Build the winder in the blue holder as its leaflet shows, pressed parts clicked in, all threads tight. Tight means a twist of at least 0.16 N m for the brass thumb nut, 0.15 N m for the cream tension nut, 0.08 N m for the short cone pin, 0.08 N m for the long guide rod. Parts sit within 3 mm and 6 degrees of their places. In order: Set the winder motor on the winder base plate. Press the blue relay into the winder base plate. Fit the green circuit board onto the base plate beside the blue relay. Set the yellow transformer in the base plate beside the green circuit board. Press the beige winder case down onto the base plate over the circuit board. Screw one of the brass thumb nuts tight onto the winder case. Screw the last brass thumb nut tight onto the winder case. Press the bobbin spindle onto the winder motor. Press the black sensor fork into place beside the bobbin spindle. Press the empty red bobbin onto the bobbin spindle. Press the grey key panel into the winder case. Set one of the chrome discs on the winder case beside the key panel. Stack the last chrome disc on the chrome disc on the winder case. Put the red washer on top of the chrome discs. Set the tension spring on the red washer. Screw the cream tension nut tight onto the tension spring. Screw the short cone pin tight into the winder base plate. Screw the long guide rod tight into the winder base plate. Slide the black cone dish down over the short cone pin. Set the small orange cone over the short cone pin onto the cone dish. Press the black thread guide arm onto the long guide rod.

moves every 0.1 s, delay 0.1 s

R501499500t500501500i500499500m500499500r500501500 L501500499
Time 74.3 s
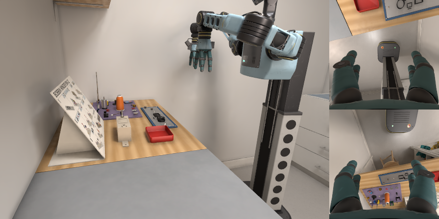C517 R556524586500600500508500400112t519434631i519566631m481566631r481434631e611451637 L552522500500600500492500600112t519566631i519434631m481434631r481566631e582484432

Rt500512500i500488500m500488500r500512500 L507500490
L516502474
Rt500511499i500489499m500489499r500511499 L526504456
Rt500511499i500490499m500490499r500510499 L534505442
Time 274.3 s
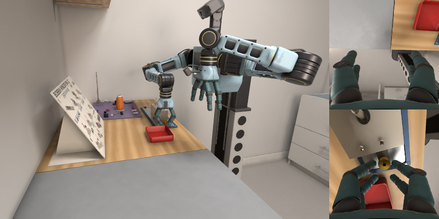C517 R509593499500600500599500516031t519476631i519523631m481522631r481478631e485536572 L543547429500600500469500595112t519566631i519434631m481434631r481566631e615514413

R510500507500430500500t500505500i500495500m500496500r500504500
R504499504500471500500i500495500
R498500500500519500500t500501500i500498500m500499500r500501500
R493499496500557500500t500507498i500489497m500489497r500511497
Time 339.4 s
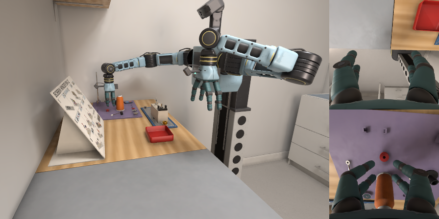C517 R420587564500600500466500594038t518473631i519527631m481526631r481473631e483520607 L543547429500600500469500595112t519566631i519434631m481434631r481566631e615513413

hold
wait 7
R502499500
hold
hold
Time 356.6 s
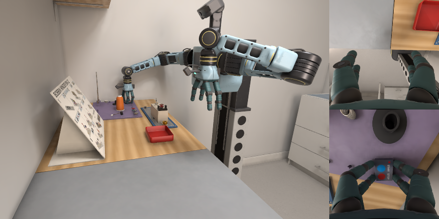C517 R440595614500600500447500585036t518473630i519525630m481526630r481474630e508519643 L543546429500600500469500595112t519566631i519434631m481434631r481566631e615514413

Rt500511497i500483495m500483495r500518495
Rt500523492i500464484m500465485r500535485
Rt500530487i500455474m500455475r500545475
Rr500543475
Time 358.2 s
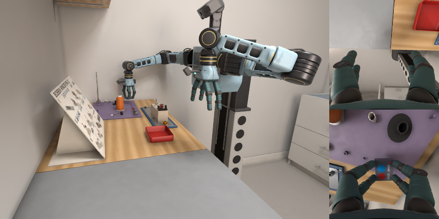C517 R444584608499600501439499579033t519475630i519524631m481525630r481475630e511517645 L543546429500600500469500595112t519566631i519434631m481434631r481566631e615514413

R549477437500472499500
R550480435500470499500e488495491 Le500501500
R551481435499469499500e481495486
R551481436499468499500e477494481
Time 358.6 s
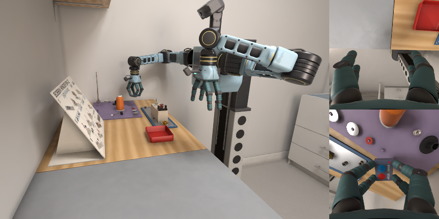C517 R458576588499600501418498558033t519475630i519524631m481525630r481475630e510516644 L543546429500600500469500595112t519566631i519434631m481434631r481566631e615514413

R551481436499468498500e473495475
R551481436500467498500e467493467
R552482436500468498500e464492460
R551483436500469499500
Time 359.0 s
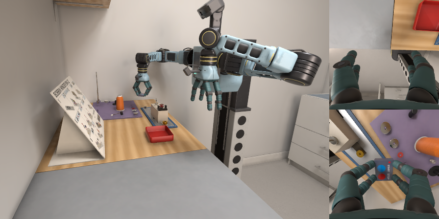C517 R473570566499600501403499525033t519475630i519524631m481525630r481475630e501514637 L543546429500600500469500595112t519566631i519434631m481434631r481566631e615514413

R551484436499471499500
R549491439499473499500
R545501444499476499500
R537515456499481499500
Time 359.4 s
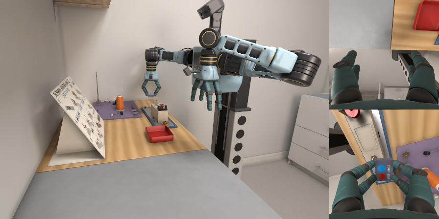C517 R489565545499600501400499492033t519475630i519524631m481525630r481475630e489511621 L543547429500600500469500595112t519566631i519434631m481434631r481566631e614514413

R527527468499485499500
R516531482499490499500e493511477
R508528492499494499500
R504519498
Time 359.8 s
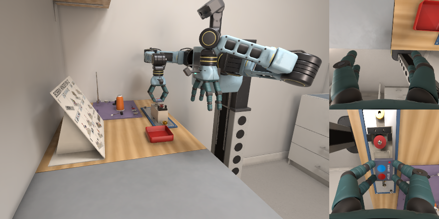C517 R498571532499600501404500473033t519475630i519524631m481525630r481475630e483513606 L543547429500600500469500595112t519566631i519434631m481434631r481566631e615514413

R502511501
hold
hold
hold
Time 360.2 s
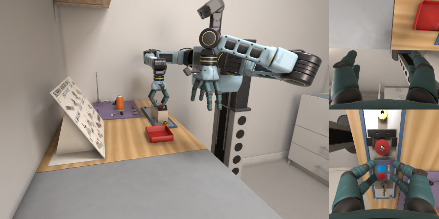C517 R499576531500600501404500471033t519475630i519524631m481525630r481475630e482515606 L543547429500600500469500595112t519566631i519434631m481434631r481566631e615514413

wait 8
R501499502499499498500
R502498502498499496500
R502498502497499495500
R501499501497500495500
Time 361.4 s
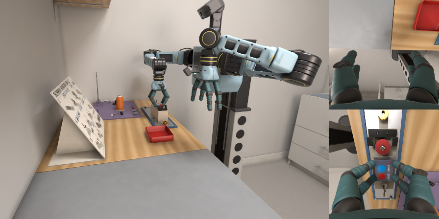C517 R499576532502600500404502470033t519475630i519524631m481525630r481475630e483515607 L543547429500600500469500595112t519566631i519434631m481434631r481566631e615514413

R500501501498500496500
R500502501
R500502501
hold
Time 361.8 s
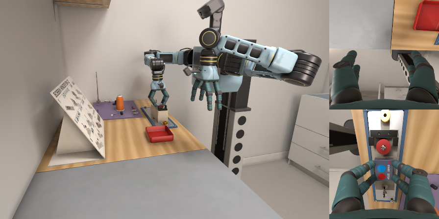C517 R499576532507600497405505470033t519475630i519524631m481525630r481475630e483516609 L543547429500600500469500595112t519566631i519434631m481434631r481566631e615514413

R500501502
R499500503
R498500503
R498500503501500501500
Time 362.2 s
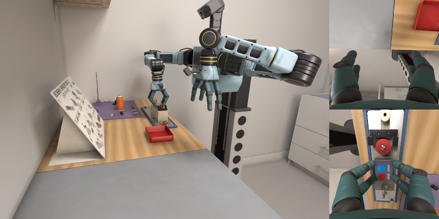C517 R499577532507600497405506470033t519475630i519524631m481525630r481475630e483516609 L543547429500600500469500595112t519566631i519434631m481434631r481566631e615514413

R499500502501500503500
R500501501501500504500i501460477m501460478r501540478
R500501501501500505500
R501502501502500505500
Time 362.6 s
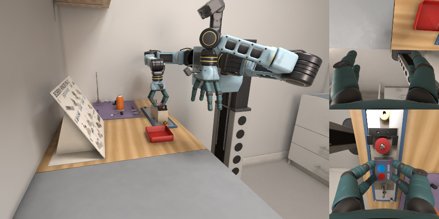C517 R499577532505600498405504470033t519475630i519524631m481524630r481475630e483516609 L544547429500600500469500595112t519566631i519434631m481434631r481566631e615514413

Rt500526490i501459477m501459477r501541477
R501501501501500503500
hold
hold
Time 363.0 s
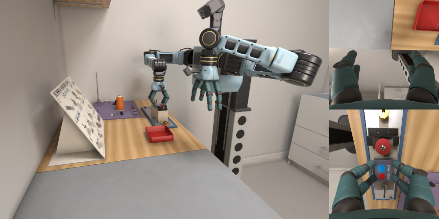C517 R499577532501600500405501470033t519475630i519524631m481524630r481475630e483516607 L543547429500600500469500595112t519566631i519434631m481434631r481566631e615514413

hold
hold
R500501501i501460477m501460477r501541477
R500503501
R500505501
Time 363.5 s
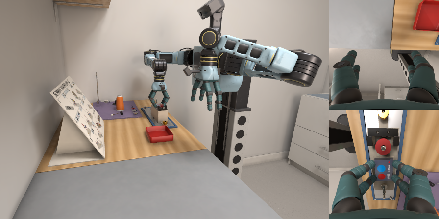C517 R499578532500600500405500470033t519475630i519524631m481524630r481475630e483516606 L543547429500600500469500595112t519566631i519434631m481434631r481566631e615514413

R500507501i501460477m501460478r501541478
R500509501
R500510501500501499500
R500510501t500527489
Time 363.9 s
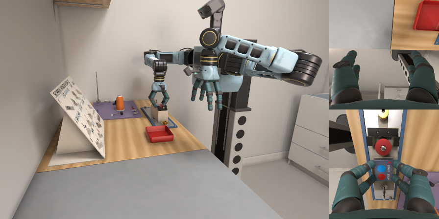C517 R499578532499600500405499470033t519475630i519524630m481524630r481475630e483516606 L544547429500600500469500595112t519566631i519434631m481434631r481566631e615514413

hold
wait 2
R500503501
R500498501t500521492i500467485m500467485r500533485
R500497501t500507498i500488497m500488497r500512497
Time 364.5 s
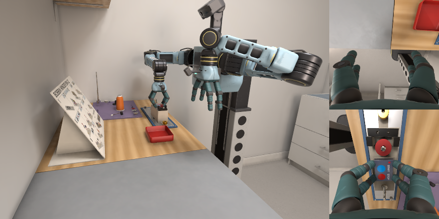C517 R499578532500600500404500471033t518475630i519524630m481524630r481475630e482516606 L544547429500600500469500595112t519566631i519434631m481434631r481566631e615514413

Rt500499500i500501500m500501500r500499500
Rt500497500i500503500m500503500r500497500
Rt500496500i500505500m500505500r500496500
Rt500495500i500507500m500507500r500495500
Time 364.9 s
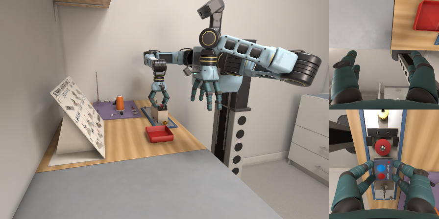C517 R499577532500600500404500471039t518471630i519527631m481527630r481472631e482516606 L543547429500600500469500595112t519566631i519434631m481434631r481566631e615514413

hold
Rt500498500
Rt500499501
hold
Rm500500501
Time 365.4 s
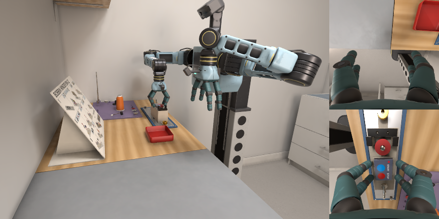C517 R499577532500600500404500471050t518467631i519533631m481533631r481468631e483516606 L543547429500600500469500595112t519566631i519434631m481434631r481566631e615514413

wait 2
R499487502500506501500t500503500i500496500m500495500r500504500
R495476504502515501500t500513497i500481496m500481495r500519496
R486473508504530501500t500506499i500492499m500491498r500508499
R476481513506544500500t500499501i500502501m500502501r500498501
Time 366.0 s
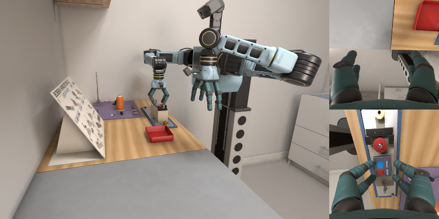C517 R498573532500600501402500480033t518474630i519524629m481523630r481477630e483515607 L543547429500600500469500595112t519566631i519434631m481434631r481566631e615514413

R469492516507553500500m500508502
R466500518508557499500t500497501e503496510
R466506518508557497500 Le500498501
R464510518507556497500
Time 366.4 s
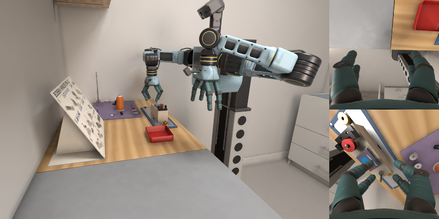C517 R488570538504600508407500537042t518471631i519529631m481528631r481471631e483512609 L543547429500600500469500595112t519566631i519434631m481434631r481566631e615514413

R460515521506548497500
R456521524504537497500
R457527524502523498500
R462530521501511500500
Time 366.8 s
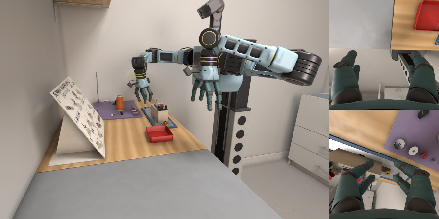C517 R475575544514599510439501579042t518471631i519529631m481529631r481471631e485513613 L543547429500600500469500595112t519566631i519434631m481434631r481566631e615514413

R474530514
R484526509
R493518504
R497511502
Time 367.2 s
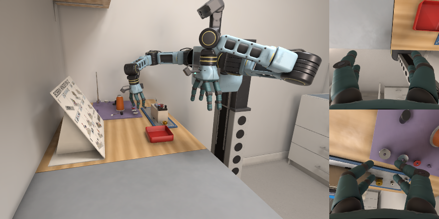C517 R467585549515598510444500583042t518471631i519529631m481529631r481471631e486517615 L543547429500600500469500595112t519566631i519434631m481434631r481566631e615514413

hold
hold
hold
hold
hold
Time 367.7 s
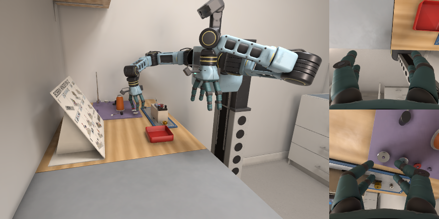C517 R466587549514599510443500582042t518471631i519529631m481529631r481471631e486518614 L543547429500600500469500595112t519566631i519434631m481434631r481566631e615514413

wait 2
R502505501
R503511501
R503516501500500499500
R502517501
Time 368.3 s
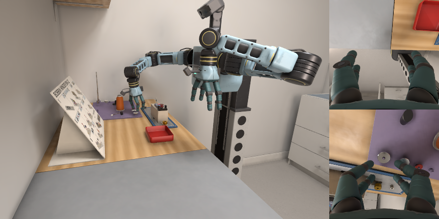C517 R467589549514599510443500582042t518471631i519529631m481529631r481471631e486518614 L543547429500600500469500595112t519566631i519434631m481434631r481566631e615514413

R501514501
R501512501
R501508501
R501505501
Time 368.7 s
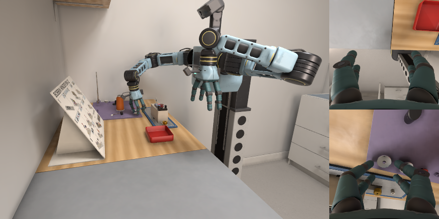C517 R467593549515598510443500582042t518471631i519529631m481529631r481471631e485521614 L543547429500600500469500595112t519566631i519434631m481434631r481566631e615514413

hold
hold
hold
Rt500505500i500490500m500490500r500505500
hold
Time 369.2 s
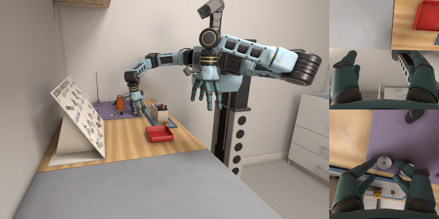C517 R467594549515598510443500582042t518471631i519529631m481529631r481471631e485521614 L543547429500600500469500595112t519566631i519434631m481434631r481566631e615514413

Rt500505500i500495500m500495500r500505500
Rt500506500i500496500m500496500r500505500
Rt500505500r500505500
Rt500502499i500496499m500497499r500503499
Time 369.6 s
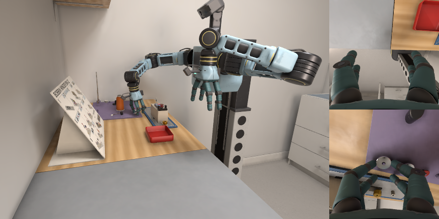C517 R467594550515598510443500582028t518478631i519522631m481521631r481477631e485521614 L543547429500600500469500595112t519566631i519434631m481434631r481566631e615514413

Rt500505498i500490497m500492498r500508498
Rt500508497i500484495m500487496r500512496
Rt500509497i500484495m500488496r500512496
Rt500510497i500483494m500490496r500509496
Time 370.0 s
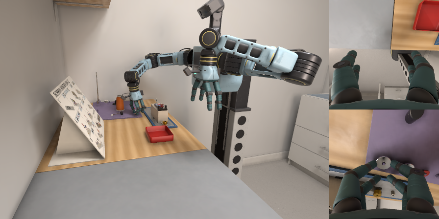C517 R467594550515598510443500582025t518479631i519520631m481511629r481486629e485521614 L543547429500600500469500595112t519566631i519434631m481434631r481566631e615514413

Rm500495498r500505498
Ri500484495
Ri500485495m500500501r500500501
Rt500509498
R500498501t500508498i500487496m500502501r500498501
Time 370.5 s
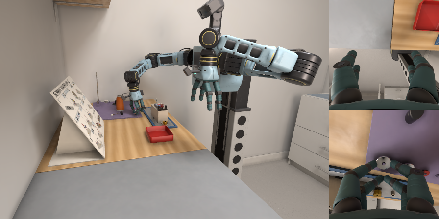C517 R467594550515598510443500582024t518479631i519520631m481506627r481492627e485521614 L543547429500600500469500595112t519566631i519434631m481434631r481566631e615514413

R501490501t500507499i500488497m500502501r500498501
R502480501500497501500t500506499i500490497m500504501r500496501
R509467501500491501500t500505499i500491498m500505502r500495502
R517457501500483500500t500504499i500493498m500506502r500494502
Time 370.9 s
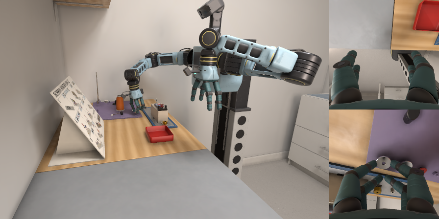C517 R467592550514598510443500582025t518479631i519520631m481508628r481489628e486520614 L543547429500600500469500595112t519566631i519434631m481434631r481566631e615514413

R531450501500473500500t500503499i500494498
R542447502500465500500i500494498m500504501r500496501
R551450503501462500500m500502500r500498500
R553456503501463499500t500506498i500491497m500498499r500502499
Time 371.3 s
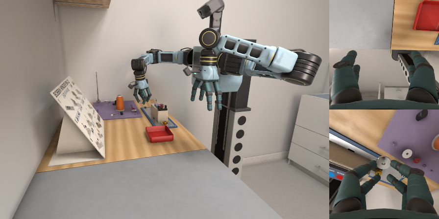C517 R477575549509599513421500561026t518478631i519520631m481514630r481484630e487515617 L543547429500600500469500595112t519566631i519434631m481434631r481566631e615514413

R550469503501468499500t500509497i500487495m500493497r500507497
R544481503501474499500t500510497i500484495m500491497r500510497
R532497503501482499500t500510497i500483494m500492497r500508497
R520509502501489499500i500484494
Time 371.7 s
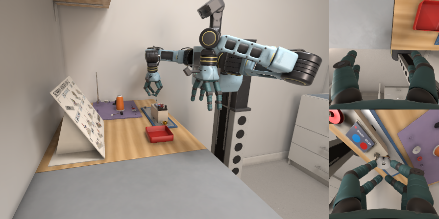C517 R492565550504599516404499530024t518479631i519519631m481508627r481490628e487510617 L543547429500600500469500595112t519566631i519434631m481434631r481566631e615514413

R510512501500494499500t500509498i500486495m500499500r500501500
R504509501500497499500t500507498i500488496m500502501r500497501
Rt500506499i500489497m500504502r500496502
Rt500505499i500491497m500505502r500495502
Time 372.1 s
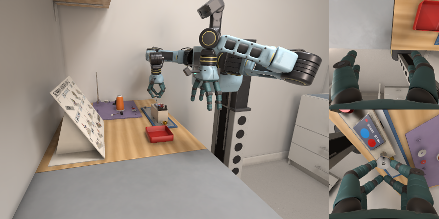C517 R495568550503599517403499522025t518479631i519519631m481507627r481491627e486511617 L543547429500600500469500595112t519566631i519434631m481434631r481566631e615514413

R501500501i500492498m500505502r500495502
Rt500504499i500493498m500504501
Rr500497501
Rr500499500
Rt500506498i500491497m500499499r500501499
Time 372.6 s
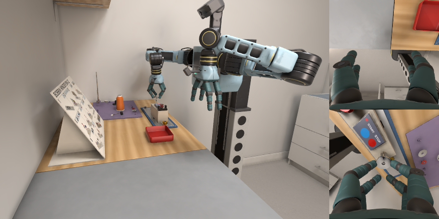C517 R496568550504598517402500522025t518478631i519520631m481513629r481485630e486512617 L543547429500600500469500595112t519566631i519434631m481434631r481566631e615514413

Rt500507498i500489497m500497499r500503499
Ri500488496m500496499r500504499
Rt500508498i500486495m500495498r500505498
Rm500497499r500503499
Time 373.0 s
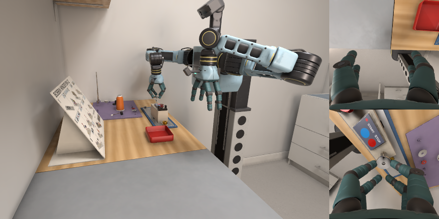C517 R496568550504598517402500522025t518479631i519520631m481510628r481488629e486512617 L543547429500600500469500595112t519566631i519434631m481434631r481566631e615514413

Rt500507498i500488496m500499500r500501500
Rt500506499i500490497m500502501r500498501
Rm500503501r500497501
R501501501t500505499i500491497m500503501r500497501
R501502501t500505499i500493498m500504501r500496501
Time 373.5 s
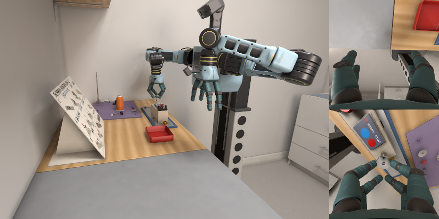C517 R496568550503598517402500522025t518478631i519519631m481509628r481488628e486512617 L543547429500600500469500595112t519566631i519434631m481434631r481566631e615514413

R501503501t500504499
R500503501i500494498r500497501e500499500
R500503501i500492497r500499500e500498500
R500503501t500507498i500490497m500498499r500502499
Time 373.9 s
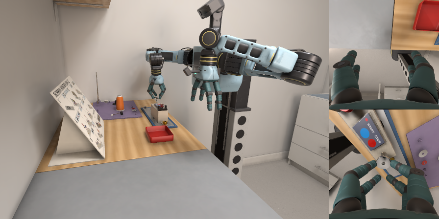C517 R496569550504598517402500522025t518478631i519520631m481512629r481485629e486512617 L543547429500600500469500595112t519566631i519434631m481434631r481566631e615514413

Rt500508498i500489497m500496499r500504499
R501501501i500487496m500495498r500505498
hold
Rt500507498i500488496m500499500r500501500
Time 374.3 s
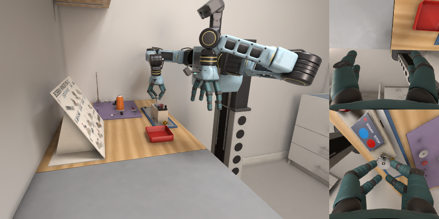C517 R495570550503598517402500522025t518479631i519520631m481510628r481488629e486511617 L543547429500600500469500595112t519566631i519434631m481434631r481566631e615514413

Rt500506498i500490497m500502501r500498501
Rt500505498i500491497m500503501r500497501
Rt500504499i500492498m500504501r500496501
Rt500505499m500502501r500498501
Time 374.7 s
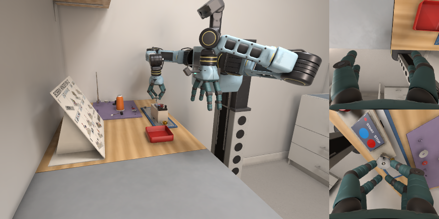C517 R496570550503598517402500522025t518478631i519520631m481510628r481488629e486512617 L543547429500600500469500595112t519566631i519434631m481434631r481566631e615514413

R501500501t500508498i500487496m500497499r500503499
R501504501t500510497i500485495m500494498r500506498
R501508501500500499500m500495498
R500514501t500508498i500487496m500498500r500502500
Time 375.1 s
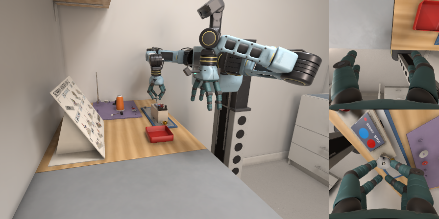C517 R496571550503598517402500522024t518479631i519519631m481508628r481490628e486512617 L543547429500600500469500595112t519566631i519434631m481434631r481566631e615514413

R500517501t500506498i500489496m500502501r500498501
R501515501t500505499i500490497m500504502r500496502
R501511501t500504499i500492497m500505501r500495501
R501506501i500493498m500505501r500495501
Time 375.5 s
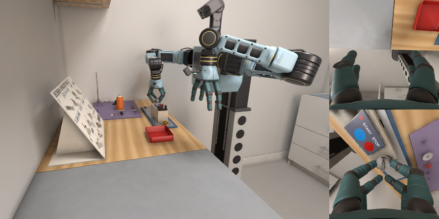C517 R496576550505598517403501522025t518478631i519520631m481509628r481488629e486514616 L543547429500600500469500595112t519566631i519434631m481434631r481566631e615514413

R501504501t500504499m500504501
Rt500506499i500490497m500499500r500501500
Rt500509497i500486495m500494498r500506498
Rt500510497i500484494m500492497r500508497
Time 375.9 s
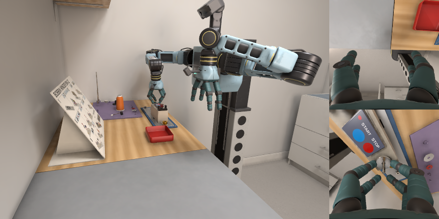C517 R496577550504598517403500522025t518478631i519520631m481512629r481486629e486515616 L543547429500600500469500595112t519566631i519434631m481434631r481566631e615514413

Rt500509497i500485495m500495498r500505498
Rt500508498i500486496m500499500r500501500
Rt500507498i500488496m500502501r500497501
Rt500503499i500494498m500501500r500499500
R501500501t500501500i500499500m500499500r500501500
Rt500498500i500502500m500501500r500499500
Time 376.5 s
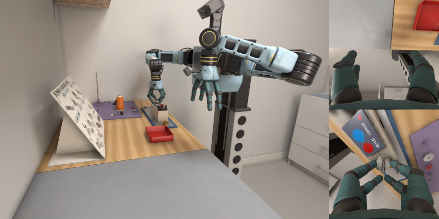C517 R496577550504598517403500522025t518479631i519520631m481508628r481490628e486515616 L543547429500600500469500595112t519566631i519434631m481434631r481566631e615514413

Rt500496500i500504500m500504500r500497500
Rt500491500i500509500m500515502r500487502
Ri500510500m500517503r500485503
Rt500497500i500510500m500515503r500486503
